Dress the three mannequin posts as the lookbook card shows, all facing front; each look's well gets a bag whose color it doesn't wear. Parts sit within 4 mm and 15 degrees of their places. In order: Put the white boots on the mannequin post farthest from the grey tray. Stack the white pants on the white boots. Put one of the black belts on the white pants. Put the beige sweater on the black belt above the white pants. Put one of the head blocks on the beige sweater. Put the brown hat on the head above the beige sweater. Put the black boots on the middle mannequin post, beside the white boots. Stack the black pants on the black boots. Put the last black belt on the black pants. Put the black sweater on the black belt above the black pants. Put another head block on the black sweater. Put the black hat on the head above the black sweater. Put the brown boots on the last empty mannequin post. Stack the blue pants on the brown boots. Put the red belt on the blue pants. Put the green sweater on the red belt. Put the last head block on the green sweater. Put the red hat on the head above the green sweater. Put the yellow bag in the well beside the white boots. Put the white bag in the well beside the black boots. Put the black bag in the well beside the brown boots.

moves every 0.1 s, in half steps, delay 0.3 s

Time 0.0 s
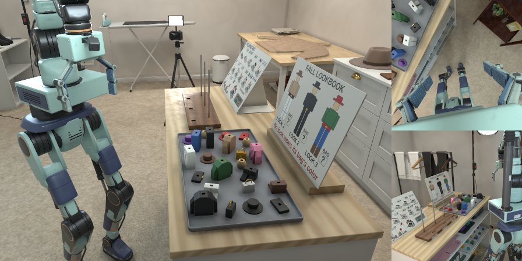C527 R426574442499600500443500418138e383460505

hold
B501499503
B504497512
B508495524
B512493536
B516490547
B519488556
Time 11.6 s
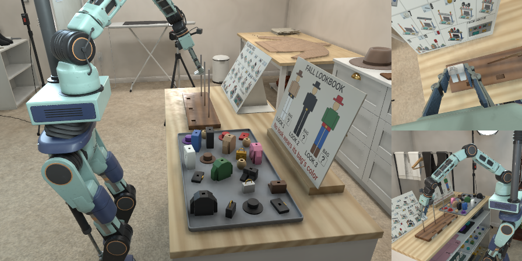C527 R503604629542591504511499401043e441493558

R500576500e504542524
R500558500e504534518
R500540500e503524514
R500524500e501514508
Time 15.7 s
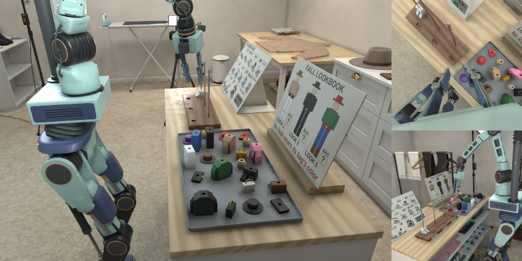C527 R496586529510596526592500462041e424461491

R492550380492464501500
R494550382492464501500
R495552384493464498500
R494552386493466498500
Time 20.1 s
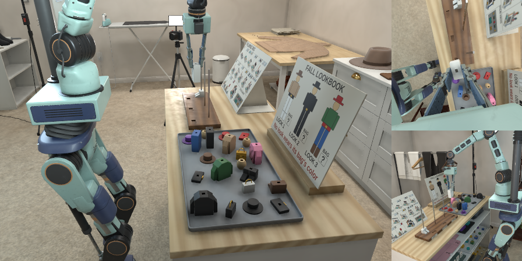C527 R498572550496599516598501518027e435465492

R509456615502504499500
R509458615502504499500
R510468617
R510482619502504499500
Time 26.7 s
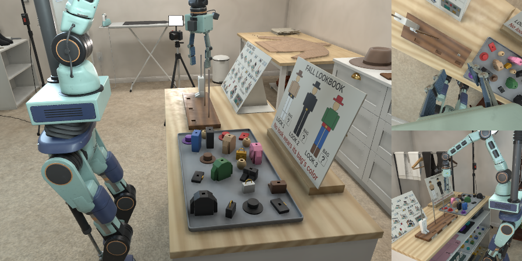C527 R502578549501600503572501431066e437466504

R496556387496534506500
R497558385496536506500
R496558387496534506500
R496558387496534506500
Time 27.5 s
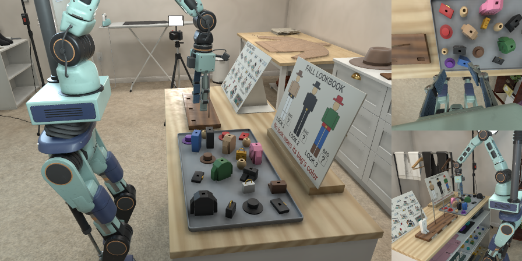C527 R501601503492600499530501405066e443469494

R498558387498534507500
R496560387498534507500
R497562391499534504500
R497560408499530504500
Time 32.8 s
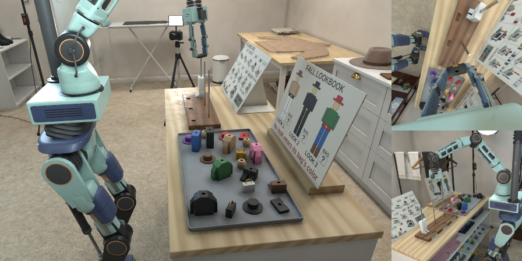C527 R503571587512598487567501574052e452478520

R503496617504434499500
R503498602504442499500
R501506578501456497500
R501520552501470497500
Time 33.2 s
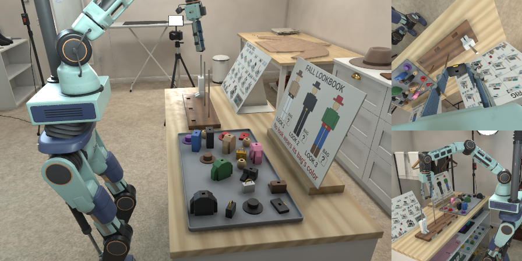C527 R504570614516599495520502598052e458489535

R502530525502486499500
R503530508
R501522502
R500508500
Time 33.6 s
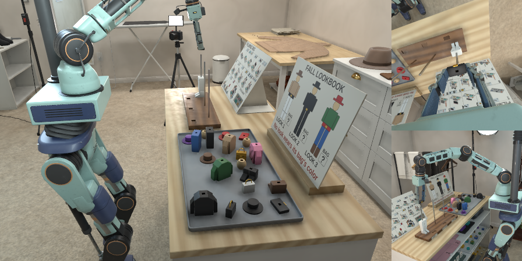C527 R504573629517599501490501600052e459500547

hold
hold
R498504501
R497510499
R497512499
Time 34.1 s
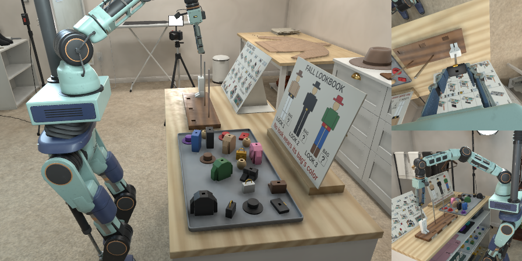C527 R504576629517599501490500600052e459501547

R500510500
R500508500
R500508500
hold
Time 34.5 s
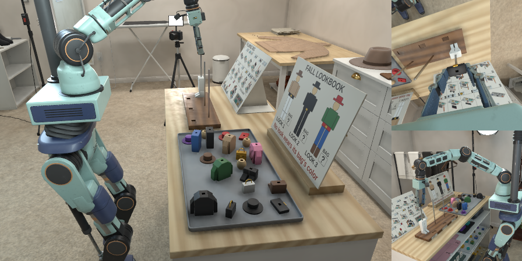C527 R504578629517599501491500600052e460501547

hold
hold
R500514500499498498500e508508499
R500532500
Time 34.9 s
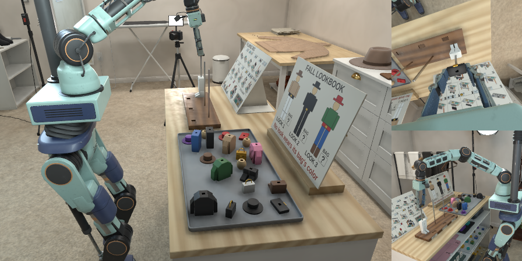C527 R504579629517599501491500600052e460501547

R500556500
R500570500
R500580500
R500580500
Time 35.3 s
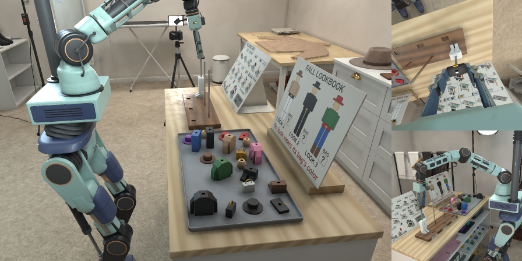C527 R504584629518598501490501599052e461503547

R500568500
R500550500500500500500
R500530500
R500518500500500500513
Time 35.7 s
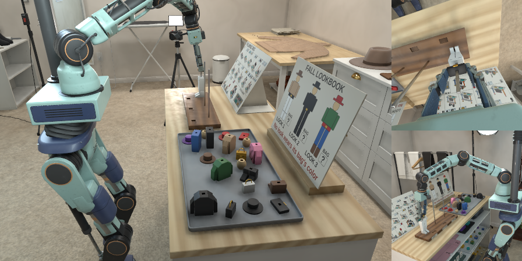C527 R503601629518598501490501599052e463508548

R500508500
hold
R500500500
hold
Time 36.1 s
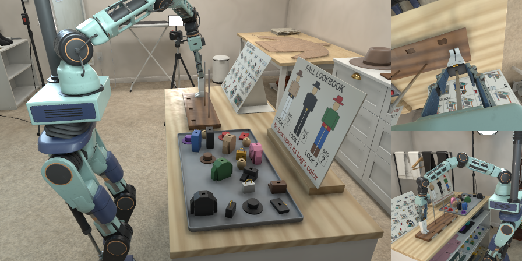C527 R503607629517598501490501599059e465512549

hold
R500484500
R500464500
R501436497
R501414496501502502481
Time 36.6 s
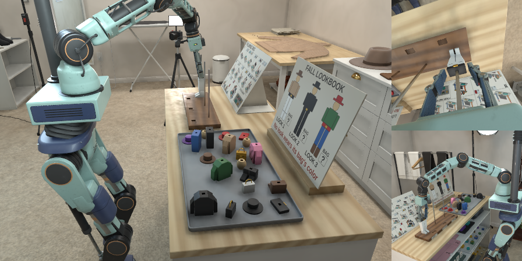C527 R503606629518598501490501599065e464511549

R501398489501506502500
R503394482499510503500e488464483
R505410471499514503500e493468479
R508436460499518504500
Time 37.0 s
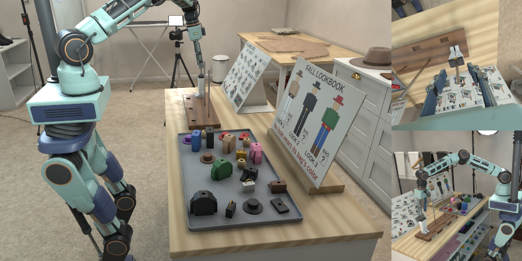C527 R504592629517599501491500600059e463506547

R513462432500530506500
R515480406501544508500
R521492387501554510500
R523498379501558510500
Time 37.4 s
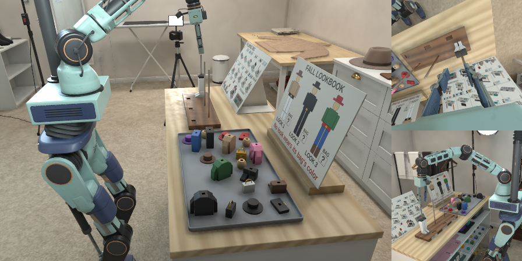C527 R505574619514599499507500600046e461496539

R522502377501558510500
R520502377503558509500
R521502375505558509500e489468415
R520500377507556508500
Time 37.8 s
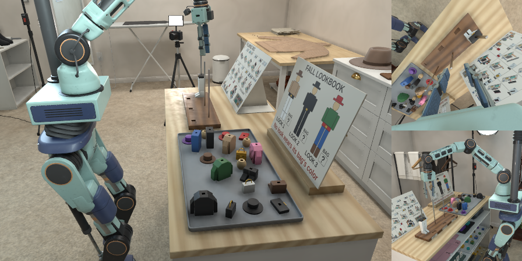C527 R509573596508600496542500591046e461488526

R521502379507558508500
R521506385507556508500
R521524392506550506500
R519542401506546504500
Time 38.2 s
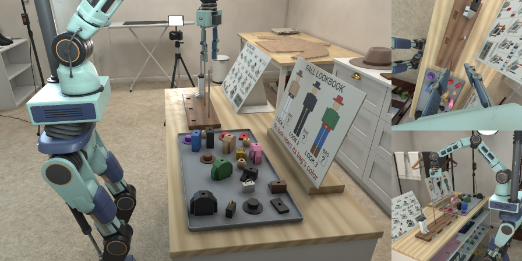C527 R514573569501600500577499564046e458480508

R518558403505546503500
R519564399507548502500
R518566397509548501500
R519570394509550501500
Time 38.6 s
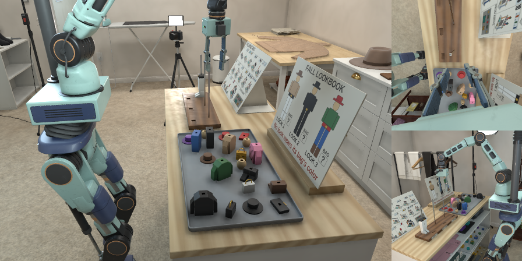C527 R518580546498600506595500530046e454476495

R520568396506550500500
R520568396506548498500
R520570396508548497500
R518570401508546497500
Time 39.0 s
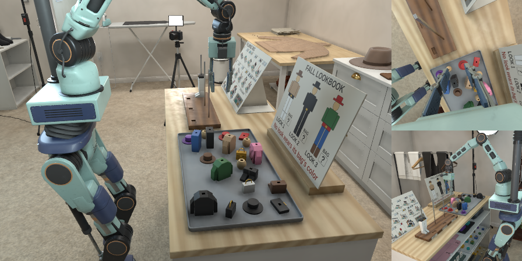C527 R522596521500599513599501489046e454479483

R515570413505540496500
R512566429503534497500
R508552455503522497500
R506536475501512497500
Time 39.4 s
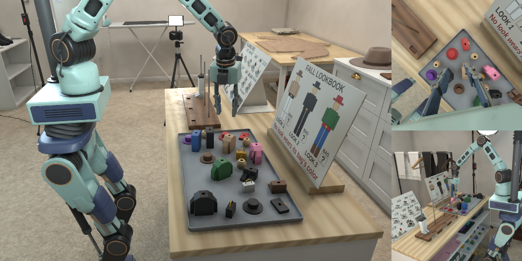C527 R526610502506598517592501460046e456482475

R501518489
hold
R501500502
hold
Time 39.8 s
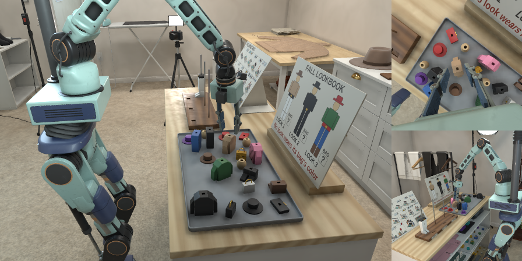C527 R527620493511598518585501447046e459488469

R500502500
R500510500500502500500
R498520501
R500532500
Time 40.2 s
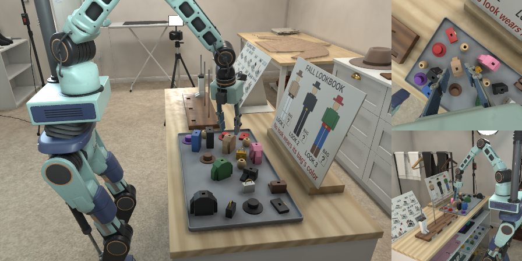C527 R527620493511598518585500447046e459488470

R500536500
R500530500
R500520500500500500476
R500510500
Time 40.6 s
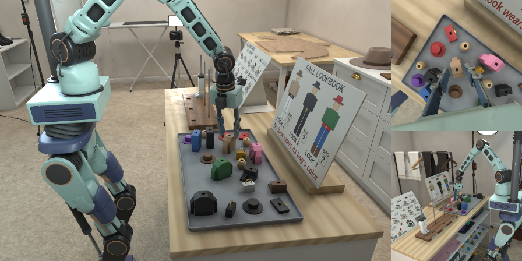C527 R527626494511598518584501446046e462492469

hold
hold
hold
hold
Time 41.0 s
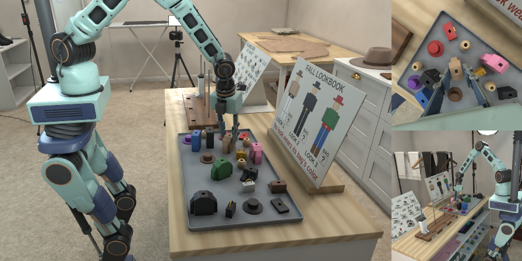C527 R527629494511598518584501446032e464493469

R500498500
R499484503
R499466504
R497442516500498500500
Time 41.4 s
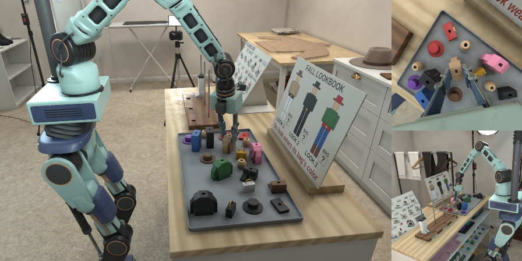C527 R527629494511598518584501446031e464493469

R494422534500496500500
R491410554500492500500
R488404571500490500500
R487406580501488502500
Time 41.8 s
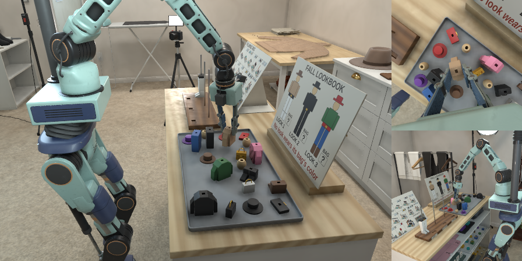C527 R527620496511598518585500447031e460489470

R486412583501488502500e468464530
R487412587501486502500e468468530
R487412587502486499500
R487414587502488499500
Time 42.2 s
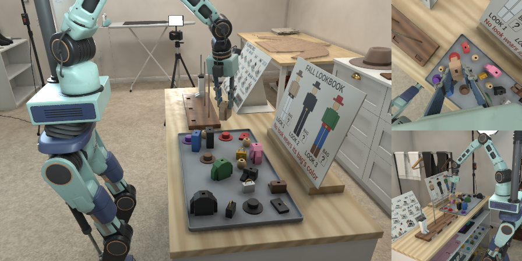C527 R524597514509598518589500454031e450476480

R485414587500488500500
R486412589501488502500
R487416587501488502500
R487424580502488499500
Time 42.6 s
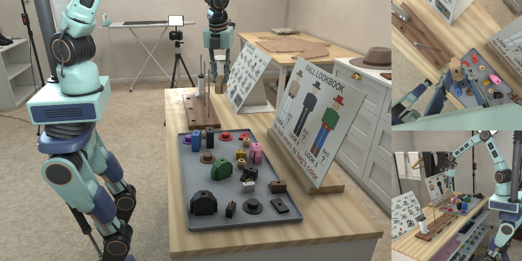C527 R521580530508598519592500462031e445471486

R488438578502488499500
R486462585500486500500
R484484596500486500500
R482496609502486499500
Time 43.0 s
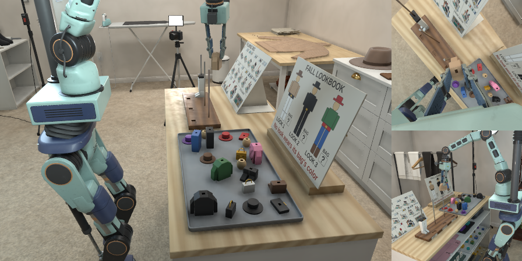C527 R518561551506598520596500472031e441468495

R481498620502484499500
R479502621500482500500
R480502623500482500500
R478500623502482499500
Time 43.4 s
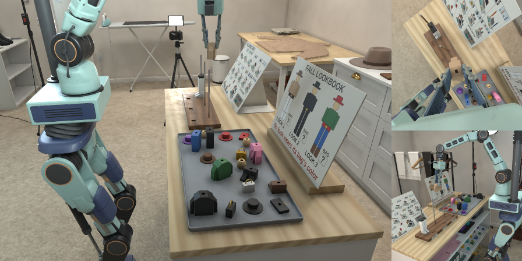C527 R514559574503598520599500483031e447472504

R480500623502482499500
R479502621502482499500
R479506621502482499500
R482516609502486499500
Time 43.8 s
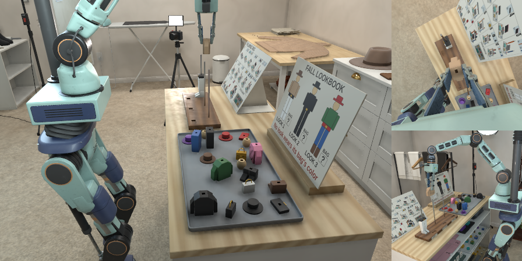C527 R510559597501598519600500495031e453477514

R485524587502488499500
R491528560502492499500
R494526534502496499500
R498514513
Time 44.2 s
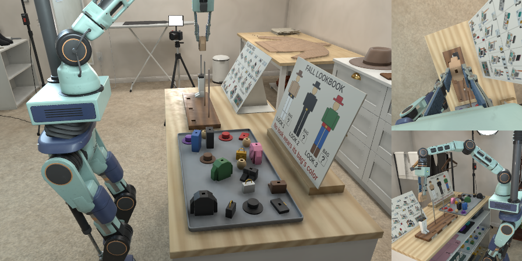C527 R506563624498598519600501508031e459492537

R501504502
hold
hold
R498506501502500499500
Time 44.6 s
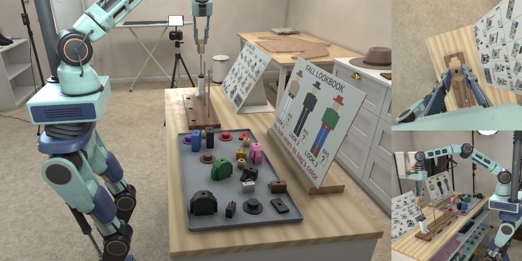C527 R505566628498598520600501510031e460495540

R499512503
R501514502
R502514499
R500520500
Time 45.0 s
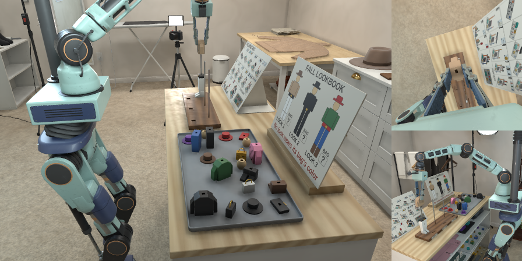C527 R505568628498598521600500510031e460495539

R498530501
R500550500e515514495
R501564502
R501574502
